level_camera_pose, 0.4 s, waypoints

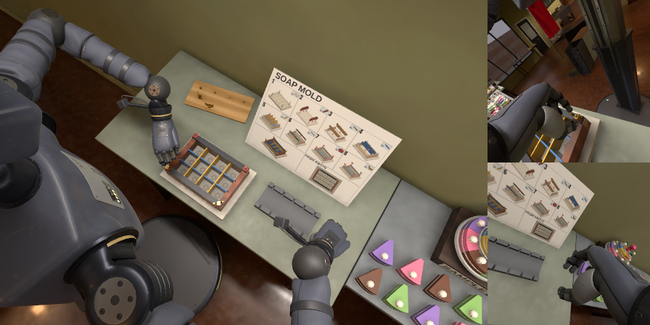R 204 855 131, -1 100 0, 75 1 66, 36, tips 15 21 125, 24 72 126, 6 72 126, -10 40 66, -21 39 59. L -246 933 393, -5 98 -20, -18 19 96, 6, tips 15 -32 124, 16 -62 125, 7 -44 74, -10 -40 66, -21 -39 59. Base. Camera 1054, 1 93 38, 100 -1 0
R551714283499600500575501566036t500500500i500500500m500500500r500500500l500500500 L438733348495598480482519596006t500500500i500500500m500500500r500500500l500500500 B500500500

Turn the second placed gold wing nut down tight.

Rl500500499 L439734347499598482430513570009t499502500i499498500m500500501
